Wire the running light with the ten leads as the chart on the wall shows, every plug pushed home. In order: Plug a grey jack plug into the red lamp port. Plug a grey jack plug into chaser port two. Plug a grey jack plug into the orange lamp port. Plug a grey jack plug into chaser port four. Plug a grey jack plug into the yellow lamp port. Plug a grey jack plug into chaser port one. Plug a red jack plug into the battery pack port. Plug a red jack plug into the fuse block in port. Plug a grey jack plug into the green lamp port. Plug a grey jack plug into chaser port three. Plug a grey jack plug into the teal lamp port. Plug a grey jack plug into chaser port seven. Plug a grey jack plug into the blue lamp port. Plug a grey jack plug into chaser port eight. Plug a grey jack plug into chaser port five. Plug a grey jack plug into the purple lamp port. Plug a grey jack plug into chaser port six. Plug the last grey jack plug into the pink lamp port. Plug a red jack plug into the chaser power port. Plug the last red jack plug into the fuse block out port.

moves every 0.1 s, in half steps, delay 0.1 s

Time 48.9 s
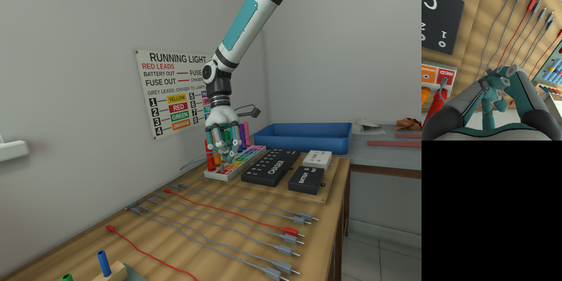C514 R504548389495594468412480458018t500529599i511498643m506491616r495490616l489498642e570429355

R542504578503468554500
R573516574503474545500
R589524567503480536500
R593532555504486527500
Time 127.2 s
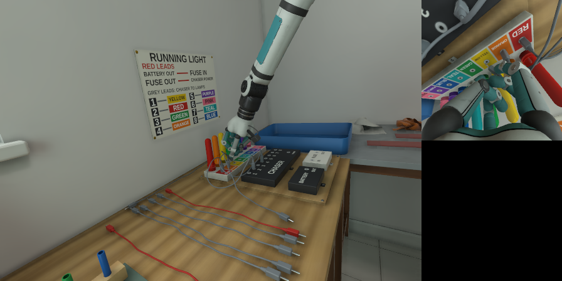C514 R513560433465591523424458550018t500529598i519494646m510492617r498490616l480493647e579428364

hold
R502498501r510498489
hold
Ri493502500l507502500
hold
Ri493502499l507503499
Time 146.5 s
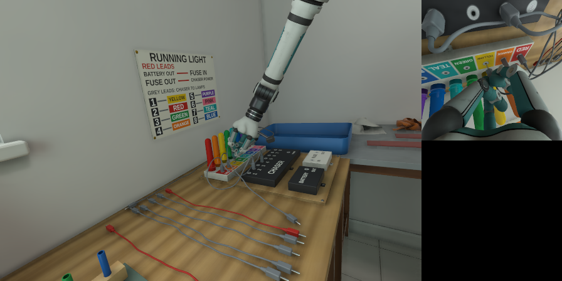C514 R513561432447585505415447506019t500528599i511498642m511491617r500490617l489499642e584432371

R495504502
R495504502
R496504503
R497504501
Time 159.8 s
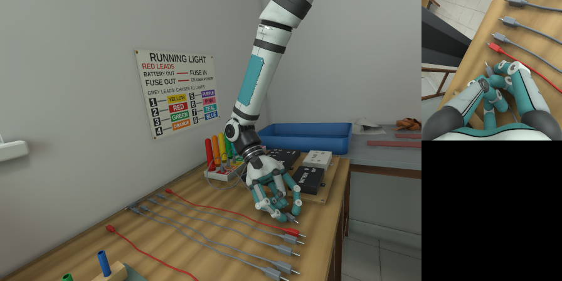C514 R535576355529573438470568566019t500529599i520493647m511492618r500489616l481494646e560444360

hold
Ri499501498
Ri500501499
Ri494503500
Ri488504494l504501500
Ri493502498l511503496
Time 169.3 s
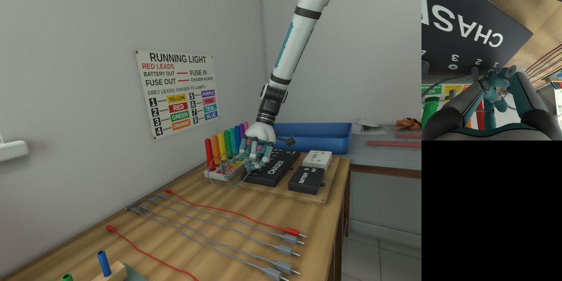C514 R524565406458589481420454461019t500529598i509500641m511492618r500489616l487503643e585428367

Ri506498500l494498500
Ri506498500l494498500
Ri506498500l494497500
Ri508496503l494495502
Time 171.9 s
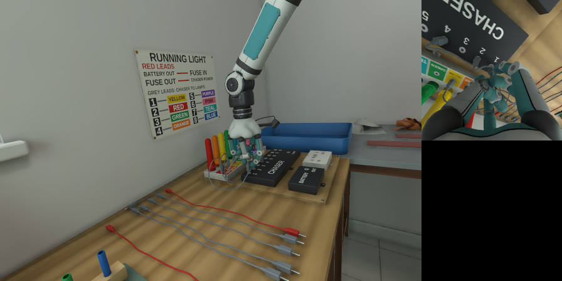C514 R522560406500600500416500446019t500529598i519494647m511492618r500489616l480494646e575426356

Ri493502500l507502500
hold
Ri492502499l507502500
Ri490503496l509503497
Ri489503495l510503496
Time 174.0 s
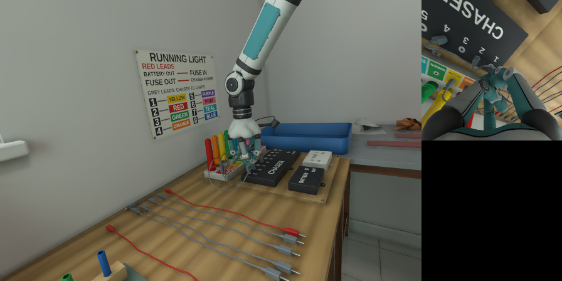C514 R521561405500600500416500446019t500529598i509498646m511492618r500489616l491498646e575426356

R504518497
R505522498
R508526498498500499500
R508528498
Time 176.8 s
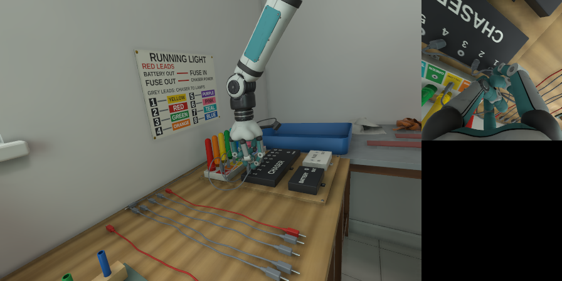C514 R523562405500600500416500446019t500529598i517496645m511492618r500489616l482496646e575426357

hold
hold
R501486498503496499500l501499500
R496472498506490497500
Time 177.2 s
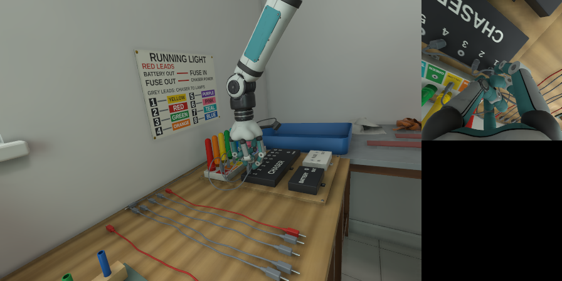C514 R523562405500600500416500446019t500529599i520494646m511492618r500489616l480494647e575426357

R483450493515478492500
R467434489526468487500
R448434483534456484500
R431448481537448486500
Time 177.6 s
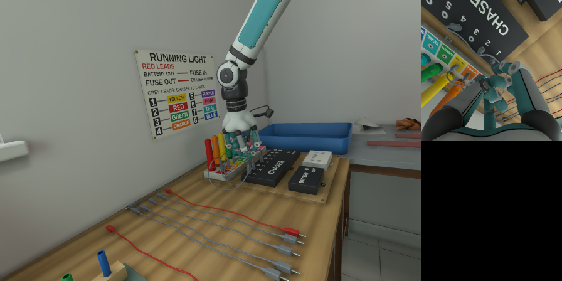C514 R518551404506599515428514432019t500529598i520494646m511492618r500489616l481493647e575422350

R419466481538444489500
R416480484537442491500
R415494485536442492500
R413502489534440496500
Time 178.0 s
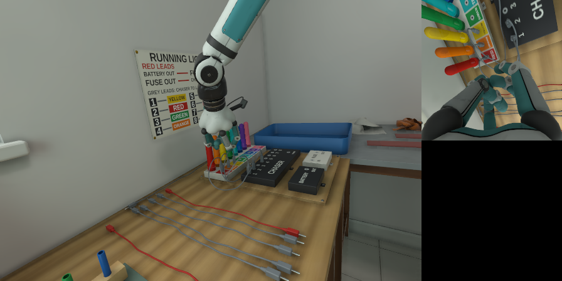C514 R500544401502590543463540416019t500529599i520494646m511492618r500489616l481493647e569421340

R413510492529438497500
R417520493526438498500
R417528498524438497500
R419536502522438498500
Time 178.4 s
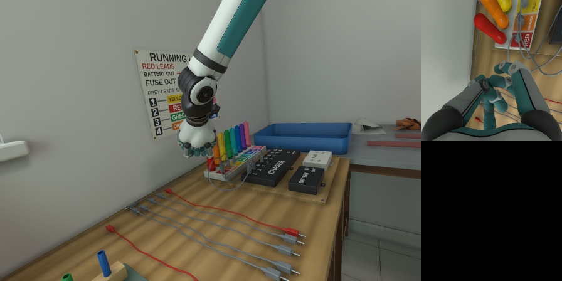C514 R480547400481580557503559419019t500529598i520494646m511492618r500489616l481493647e562426337

R423546504518438496500
R428554506515438497500
R441564509512442495500
R454568509510450494500
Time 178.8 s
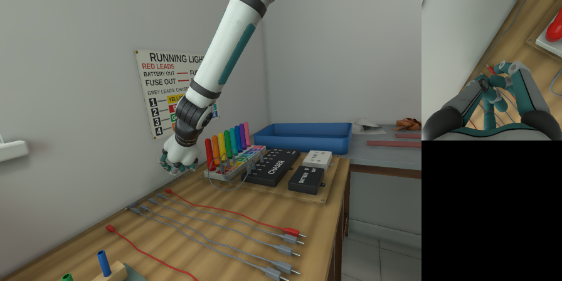C514 R462558400458574553539568437019t500529599i520494646m511492618r500489616l481493647e554436340

R470562509506464497500
R485550506504478497500
R495530504
R501512503
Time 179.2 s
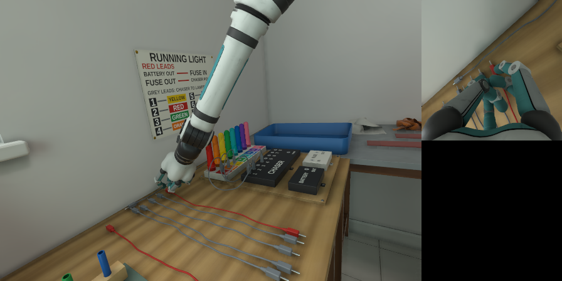C514 R456570401450573546555568451019t500529598i520494646m511492618r500489616l481493647e549447345

R504502502
hold
hold
hold
hold
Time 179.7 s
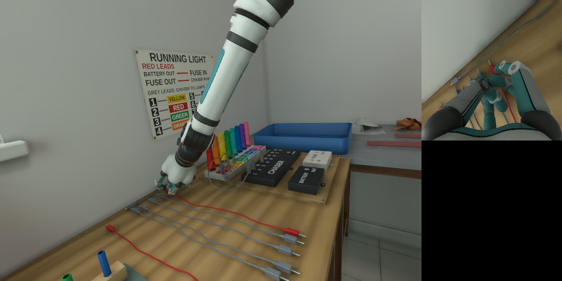C514 R456571401449573546554568451019t500529599i520494646m511492618r500489616l481493647e549448345

hold
R504498502
R504496502
R504496502
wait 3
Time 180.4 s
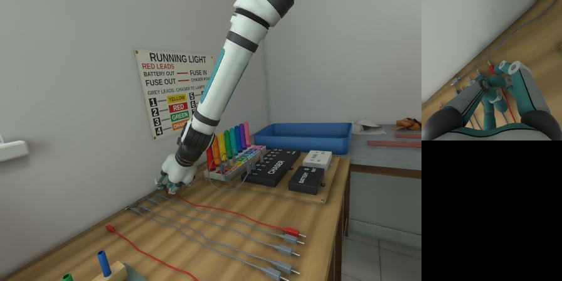C514 R456571401449573546554568451019t500529598i520494646m511492618r500489616l481493647e549448345

R501506503
R498514504
R497520505
R497522505500502500500
R498514504
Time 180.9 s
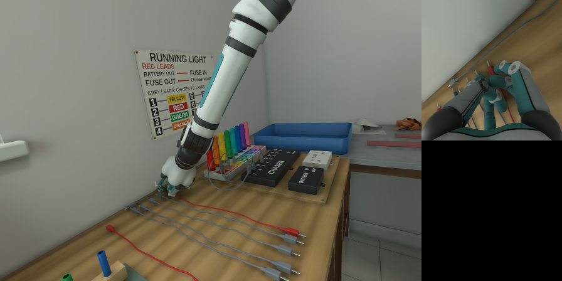C514 R455575402450573546554568451019t500529598i520494646m511492618r500489616l481493647e547452346

R501506503
R502500501499500502500
Rl500501500
hold
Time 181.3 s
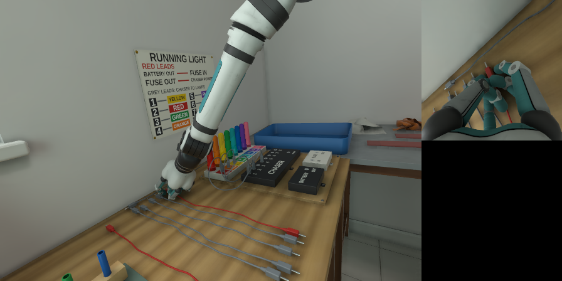C514 R455577402450573546554568450019t500529598i520494646m511492618r500489616l481493647e547453346

Ri499500501
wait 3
Ri500501500
R502496501i500502499
Ri501502498
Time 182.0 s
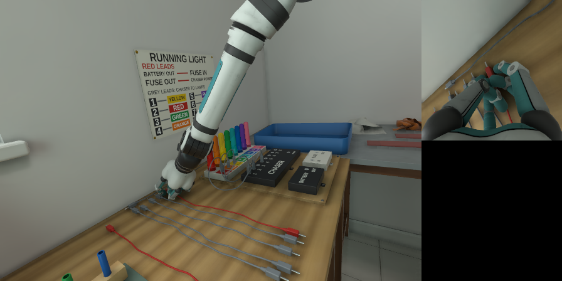C514 R455577402450573546554568450019t500529598i519493647m511492618r500489616l481494647e547453346

hold
Ri501500500
Ri500499501
hold
Ri493501500l507502500
Ri487504493l513504493
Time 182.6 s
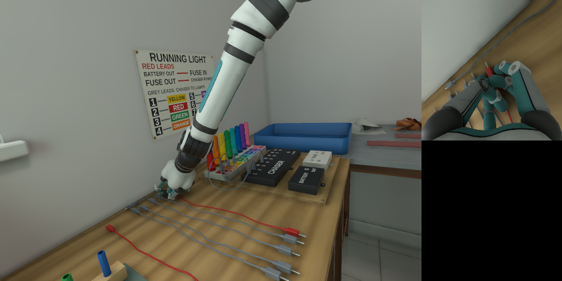C514 R454576402450573546554568450019t500529599i519494646m511492618r500489616l481494647e547453346

Ri486504493l514504493
Ri487504492l513504492
Ri487503491l513503491
hold
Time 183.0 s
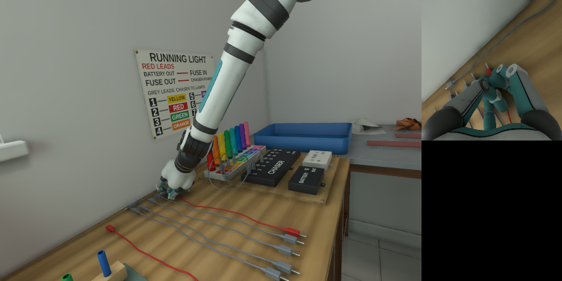C514 R454576402450573546554568450019t500529598i512498643m511492618r500489616l489498643e547453346

Ri487501492l513501492
hold
hold
hold
R506486501
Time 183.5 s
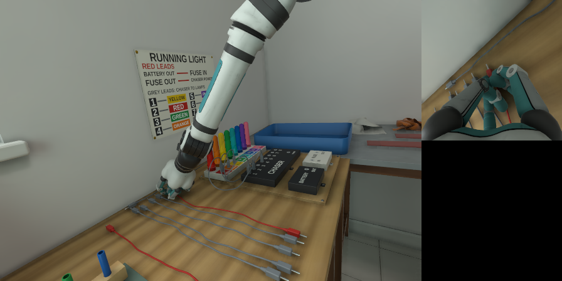C514 R454576402450573546554568450019t500529598i511499643m511492618r500489616l489499643e547453346

R513468500
R534442500498502499500
R557424499497506496500
R581422501494516494500
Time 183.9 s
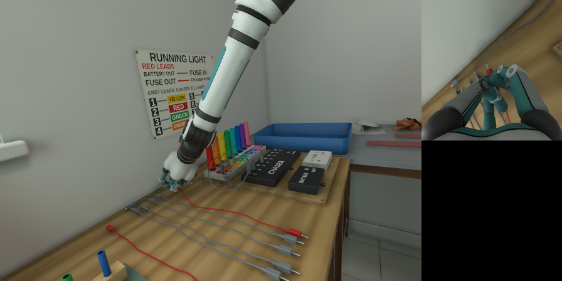C514 R461565403451574546553567449019t500529598i511499643m511492618r500489616l489499643e552442345

R598432501489524492500
R607444499488528489500
R612454499488530489500
R616464500489534487500
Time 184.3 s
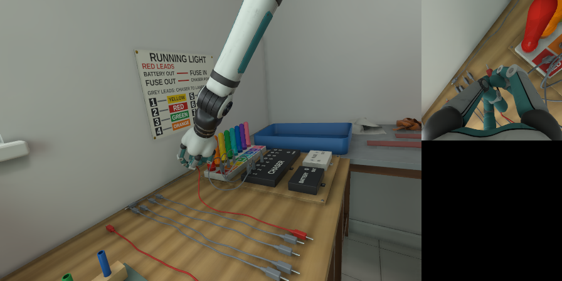C514 R480554403463579548547561436019t500529599i511499643m511492618r500489616l489499643e562429343

R616470500490536485500
R616476500486536483500
R616480500483538481500
R616486500477538479500
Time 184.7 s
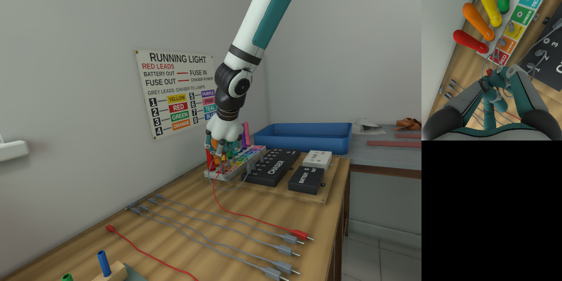C514 R504548403484586548534550421019t500529598i511499643m511492618r500489616l489499643e572418340

R614492500473536478500
R612498499466534479500
R611502501460534481500
R609506500454532484500
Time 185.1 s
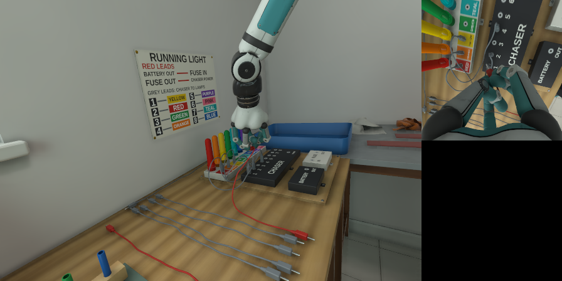C514 R529547402507595530517528406019t500529599i511499643m511492618r500489616l489499643e581414341

R607510499446528491500
R606518501441526500500
R602524501439522508500
R594530499440520518500
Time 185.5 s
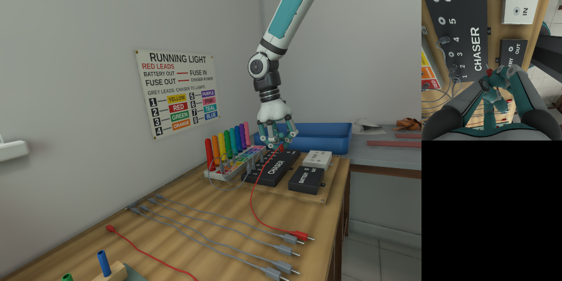C514 R551550401513599489498489401019t500529598i511499643m511492618r500489616l489499643e588415351

R582532497446516523500
R563536493462510520500
R542536489480506512500
R521524491
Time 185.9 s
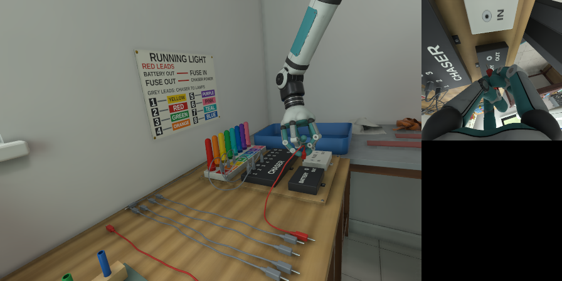C514 R567558399496589455492455411019t500529599i511499643m511492618r500489616l489499643e596423368

R508512493
R504504497500500500500
hold
hold
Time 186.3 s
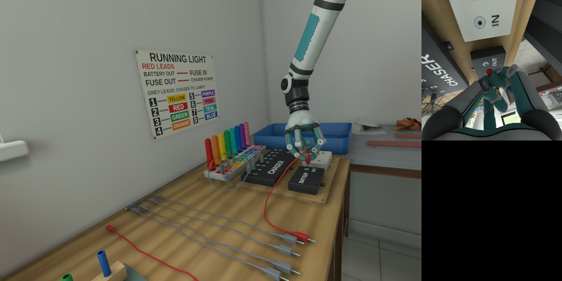C514 R568560398495589455492454411019t500529598i511499643m511492618r500489616l489499643e596424369

hold
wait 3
R499498497
hold
hold
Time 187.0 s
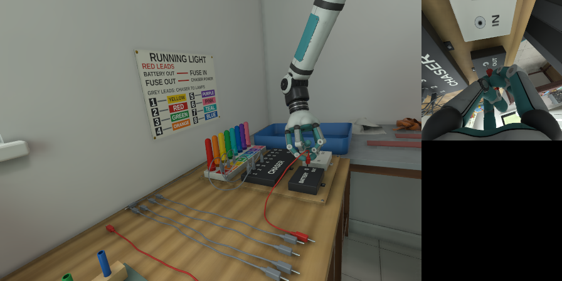C514 R568560398495589455492454411019t500529599i511499643m511492618r500489616l489499643e596424369

hold
hold
R500500500495508502500
R500500500491516504500
R502502501490520506500
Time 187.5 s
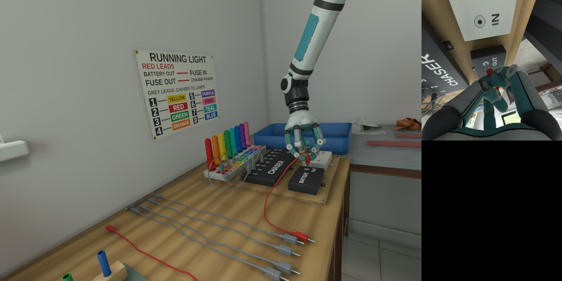C514 R568560398493588453489452413019t500529598i511499643m511492618r500489616l489499643e597425371

R502502501491520504500
R499502497493512501500
R498504495497504501500
R497504494
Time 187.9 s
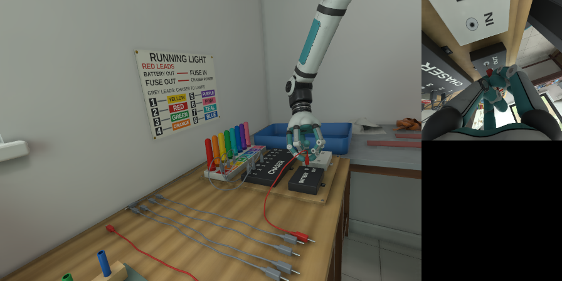C514 R567561398486585449481447417019t500529599i511499643m511492618r500489616l489499643e598426373

R499504493
R499504493
R498504495
R500502500497500501500
